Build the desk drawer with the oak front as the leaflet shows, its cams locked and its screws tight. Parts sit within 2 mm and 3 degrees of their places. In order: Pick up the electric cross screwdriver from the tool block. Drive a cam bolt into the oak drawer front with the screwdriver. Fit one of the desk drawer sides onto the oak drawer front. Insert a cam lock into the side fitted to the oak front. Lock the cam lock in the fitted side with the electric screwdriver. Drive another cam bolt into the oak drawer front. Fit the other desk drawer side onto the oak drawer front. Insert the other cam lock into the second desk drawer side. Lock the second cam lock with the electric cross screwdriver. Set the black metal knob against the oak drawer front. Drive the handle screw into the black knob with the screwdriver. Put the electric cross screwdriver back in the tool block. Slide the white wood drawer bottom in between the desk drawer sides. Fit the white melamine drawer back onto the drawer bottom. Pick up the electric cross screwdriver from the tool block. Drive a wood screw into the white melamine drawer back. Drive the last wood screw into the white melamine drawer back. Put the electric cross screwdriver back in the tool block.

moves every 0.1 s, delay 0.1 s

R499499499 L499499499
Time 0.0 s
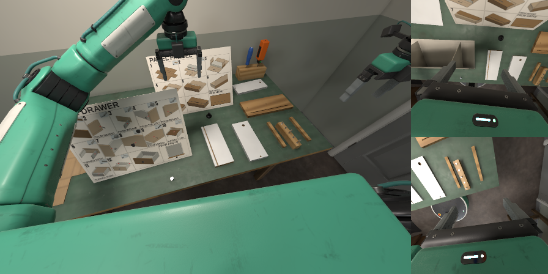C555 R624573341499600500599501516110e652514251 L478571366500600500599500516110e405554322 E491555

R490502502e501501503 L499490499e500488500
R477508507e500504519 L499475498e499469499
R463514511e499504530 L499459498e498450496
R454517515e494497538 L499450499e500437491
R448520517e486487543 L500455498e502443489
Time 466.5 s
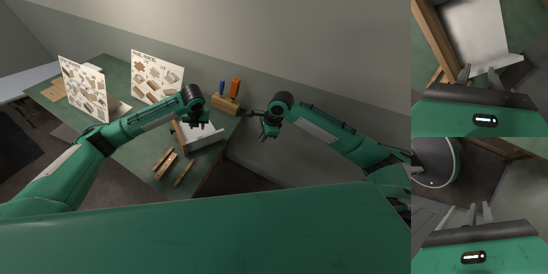C555 R566637342500600497505503600016e638597288 L489631355501598519600500494042e404601313 E494555

hold
L491489505498503502500e492480509
L480478511496507504500e485463514
L465473520494510505500e477453512
L454476524492512505540e475459505
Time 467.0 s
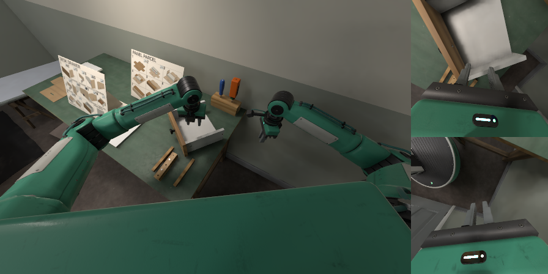C555 R566637342500600497505503600016e638597288 L483625358498599515599504488042e401593315 E494555

L446482526491512505540
L444489526492511504540
L443495525493510502533
L443500523494509501500
L442505521495508500500
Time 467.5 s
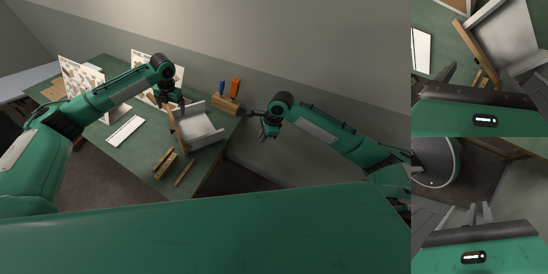C555 R566637342500600497505503600016e639597288 L455619372493600501594507467107e388579314 E494555

L442508520496507499500
L442512519498505499500e481496488
L442515517499504498500e482497488
L443517515500504498500
R500499499 L443520513500504498500
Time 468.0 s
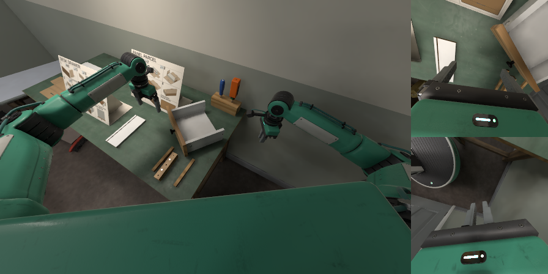C555 R566637342500600497505503600016e639597288 L427624382495600496590502457107e377576307 E494555

L444523512501504498500
L446526510502503498500
L449532508503502499500
L456537507504502499500
L471536504e500510495
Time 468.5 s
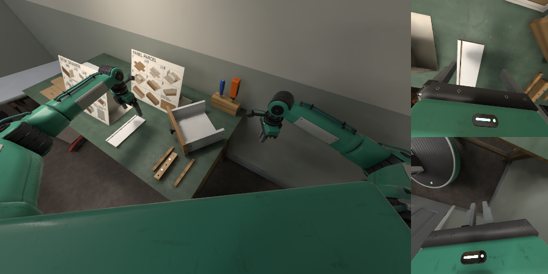C555 R566637342500600497505503600016e639597288 L395640389499600498587500451107e370580300 E494555

L485530501
L496516500
L500506499
hold
hold
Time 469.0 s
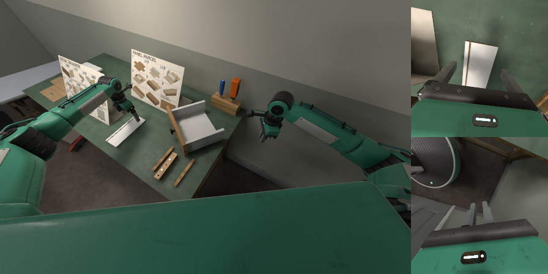C555 R566637342500600497505503600016e639597288 L388651390500600500587500450107e370584299 E494555

hold
hold
hold
L501498499
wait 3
L499514499
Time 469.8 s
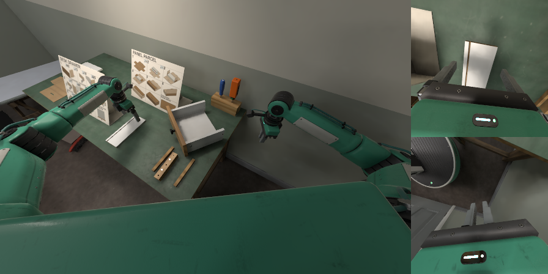C555 R566637342500600497505503600016e639597288 L389651390499600500587501450107e370584299 E494555

L498527499
L498530499
L499525499
L500519498
L500514498
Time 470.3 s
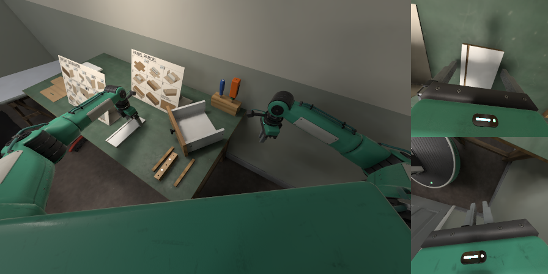C555 R566637342500600497505503600016e639597288 L388664390499600500587500450107e373589299 E494555

L500507499
L500502500
L500501499500501499500
L500501499500501499460
L500501499500500499460
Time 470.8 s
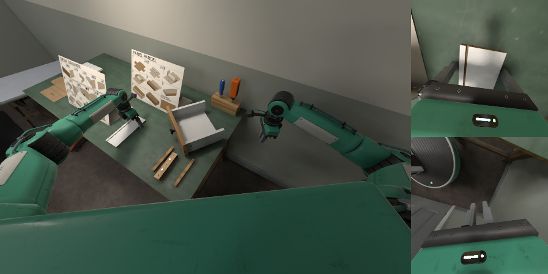C555 R566637342500600497505503600016e639597288 L388666390499600500586501450106e374590300 E494555

L501501499500500500460
L501501499500500499490
L501501499500500499490
L500501499500500500490
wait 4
L500495499
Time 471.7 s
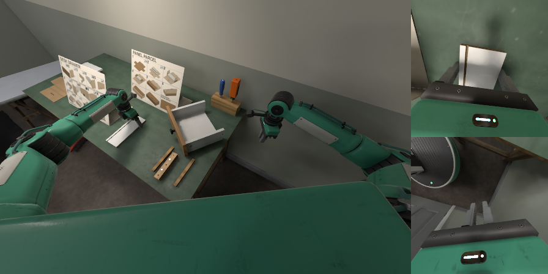C555 R566637342500600497505503600016e639597288 L388666390499600500586501450090e374590300 E494555

L502488498
L505475496
L509467493e491487498
L511463491e490485498
L512466492e493487499
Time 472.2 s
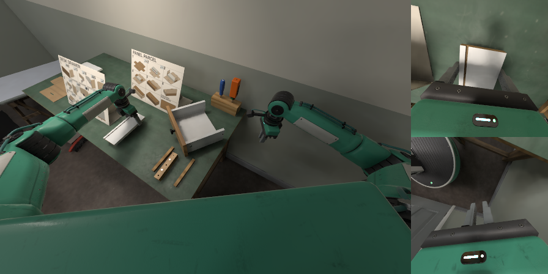C555 R566637342500600497505503600016e639597288 L391656388500600501586501450090e371587298 E494555

L507479495
hold
hold
L500498499
R498498499500501501500 L502496498
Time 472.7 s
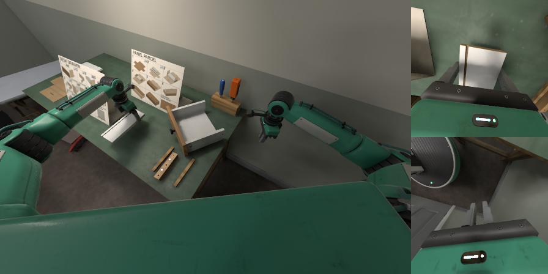C555 R566637342500600497505503600016e639597288 L393649387500600500586500450090e368584297 E494555

R486492501499506505500 L512487497500498499500
R472485505498513510500 L524477496500496498500
R461479507496520515500 L536467495500493496500
R455475508494526520528 L544460495500490494500
R455475507491528522500 L547458494499489492500
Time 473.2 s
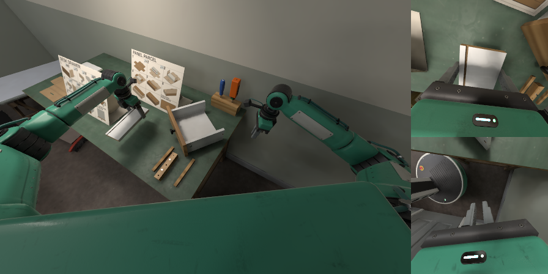C555 R553630345482598494527511596016e635601291 L405639385504600501590497457090e368582297 E494555

R457476506488529522500 L549457493499488491500e507492510
R460477506485527521500 L551459493499487490500e509493511
R461478506483526522500 L553462493498486490500e512496512
R462477507482524521500 L555467493497486490500e516500514
R461476507480523521500 L559472493497486489500e519504515
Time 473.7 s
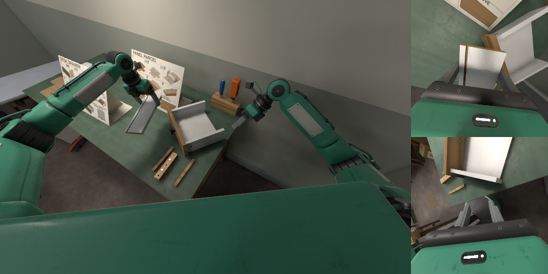C555 R531618349441580490557551564044e625611294 L432618383521598503596480481090e371579302 E494555

R460474507477521521500 L561480492497486490500e521506515
R457472507476519521500 L562486491497487490500e523507515
R453470508476517520500 L563490492497489491500e526508516
R450472508479513517500 L561493492497491492500
R457485505487507510500 L550495493497494494500
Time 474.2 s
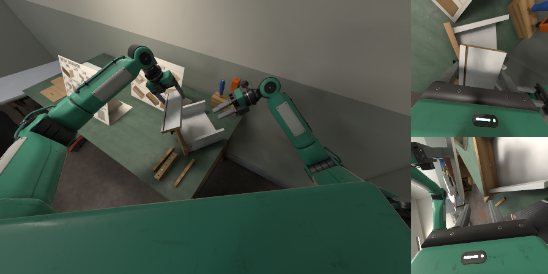C555 R507603354412547488545588513044e610622297 L466610379537593505593463505090e382582310 E494555

R469499500 L535496495498496496500
R483503497 L518497496
hold
hold
R500499499 L499499499
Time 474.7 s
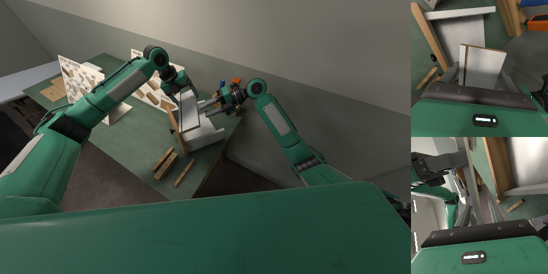C555 R496602354410541488541591505044e600625300 L479609378541591505591459511090e390584314 E494555

hold
hold
hold
R501500499
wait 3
R489498496500500501500
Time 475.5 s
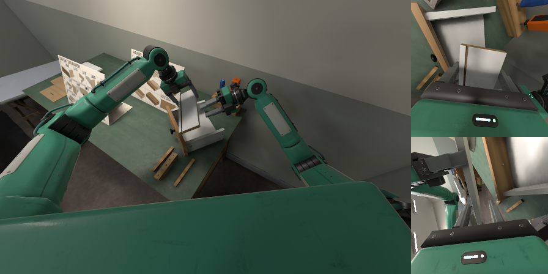C555 R496602354410541488541591505044e600625300 L478609378541591505591459511090e390584314 E494555

R478498493
R473501493
R475505494
R477507495
R480508496
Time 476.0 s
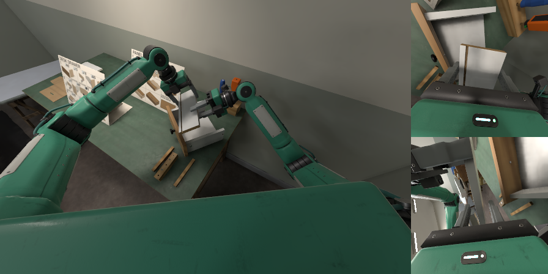C555 R485603352409540488540592505044e594627302 L479609378541591505591459511090e391584314 E494555

R484506496
R487505497500500500500
hold
R498500499
hold
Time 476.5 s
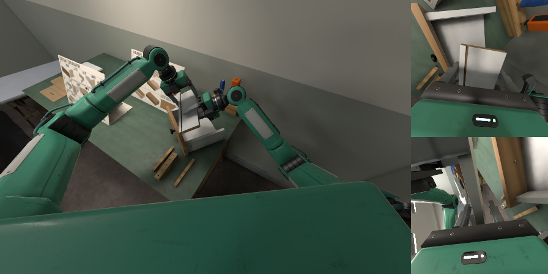C555 R479606351409540488540592505044e589629302 L479609378541591505591459511090e391584314 E494555

R500499499500500500460
R500499498500500500460
R500499498500500500464
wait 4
R500499499
hold
hold
L501499499501500500516
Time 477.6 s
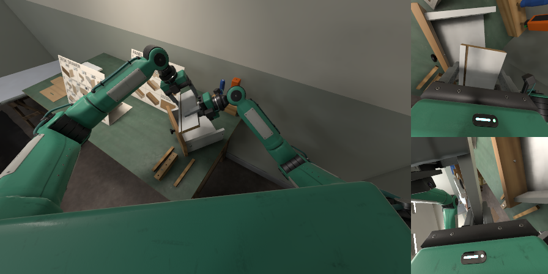C555 R478606351409540488540592505015e588629302 L478609378540591505591459511090e390584314 E494555

hold
hold
hold
L497493498
L492483498
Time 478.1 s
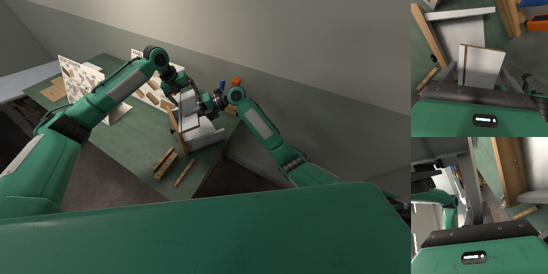C555 R478606351409540488540592505015e588629302 L479609378540591506591459511106e390584314 E494555

L485472498499499501500
L477464498498498503500
R507502504502499496500 L468468502497494509460
R517508514505498489500 L459480507494489516460
R526513523508497481500 L454493511493486520460e500469507
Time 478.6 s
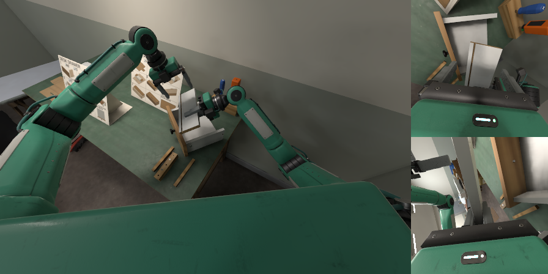C555 R479607352410542487542591506015e589628303 L469595378535594505592465516096e387576314 E494555

R532516528510495473500 L452500514493484522470e500466506
R535515527511494468500 L456502513495486520500e500469504
R535514526511493466500 L465501509498490514500e499477502
R534513525510492467500 L478500504499495508500e498484500
R535512526509492467500 L490500501
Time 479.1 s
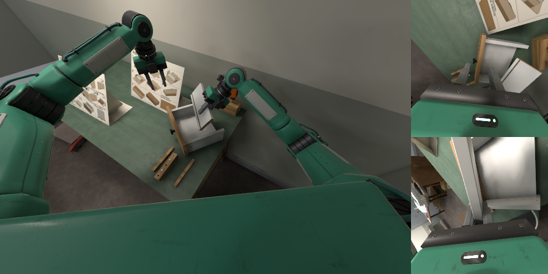C555 R495616365443581491578558525015e594610318 L445595384501600499591499541044e385561316 E494555

R538513529508492468500
R541516532507492469500e494461522
R533521526505493476500e498468515
R518525514e499489505
R505522503501499498500e499504499
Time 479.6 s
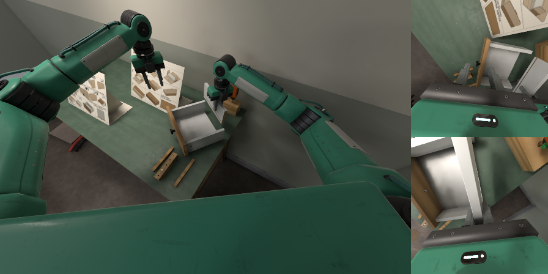C555 R513624380493600498591508541015e592591330 L443595385498600499591502542044e385558316 E494555

R501511498
hold
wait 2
R500499499
hold
R499499498502500500500
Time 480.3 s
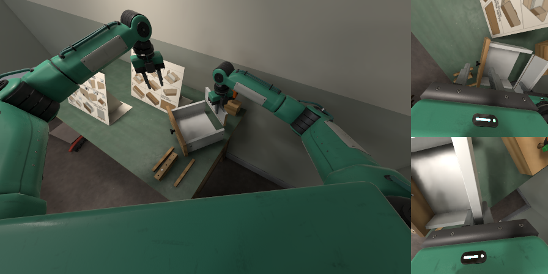C555 R516631382498600499591503542015e592592329 L443595385498600499591502542044e385558316 E494555

R497499496503500501500
R498500496
R499501498502500501500
R500502499
R500503499
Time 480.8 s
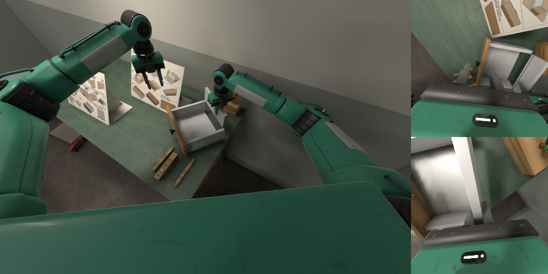C555 R515632381496600502591502542015e593593329 L443595385498600499591502542044e385558316 E494555

R500502499
R499502498
R500501498
R501500497
hold
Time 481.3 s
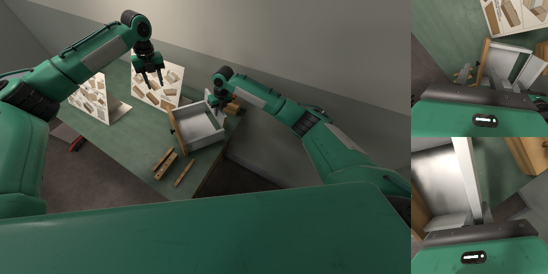C555 R515634381496600502590502542015e593594328 L443595385498600499591502542044e385558316 E494555

R501499498
R500500498499500500500
R500502498
R500502498
R500502499500500499500
